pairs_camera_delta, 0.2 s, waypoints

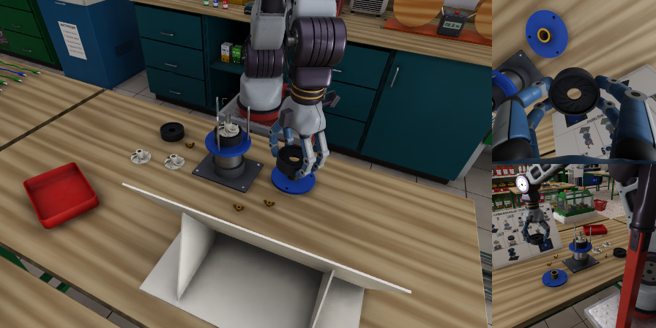R 105 -12 672, -4 75 66, 57 56 -60, 61, tips 19 -38 146, 18 39 146, -18 39 146, -18 -38 146. Base. Camera 611, 3 -75 -66

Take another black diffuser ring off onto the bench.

position x=+26 y=+60 z=+16 rotation rx=-0.4 ry=+0.2 rz=-0.2 grip=-15 thumb thumb_x=+0 thumb_y=+16 thumb_z=-3 index index_x=+0 index_y=-25 index_z=-5 middle middle_x=+0 middle_y=-24 middle_z=-5 ring ring_x=+0 ring_y=+25 ring_z=-5 | base forward=+0 left=+0 turn_left=+0.0
